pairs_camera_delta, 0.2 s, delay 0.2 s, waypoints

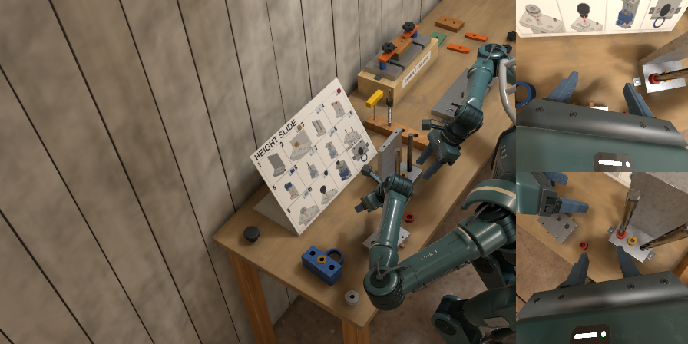R 487 -12 1842, -42 67 62, -11 -71 69, 50. L 334 87 1850, -17 23 96, 85 -46 26, 82. Base. Camera 1531, -15 -68 -72

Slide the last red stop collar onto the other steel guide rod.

R: position x=-5 y=+88 z=+17 rotation rx=-3.9 ry=-13.2 rz=-3.5 | L: position x=-42 y=+26 z=-27 rotation rx=-6.0 ry=-9.8 rz=-14.5 grip=-1 | base forward=+0 left=+0 turn_left=+0.0
